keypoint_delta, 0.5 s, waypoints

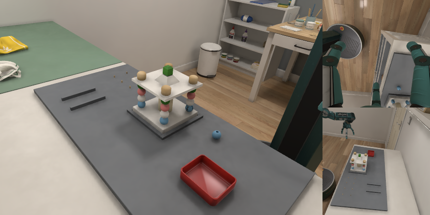R 476 284 404, 0 100 0, -95 0 -33, 148, tips 0 -84 153, 73 42 153, -73 42 153. Base. Camera 429, 3 56 83, 100 -5 0

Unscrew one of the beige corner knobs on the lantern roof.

R500492500
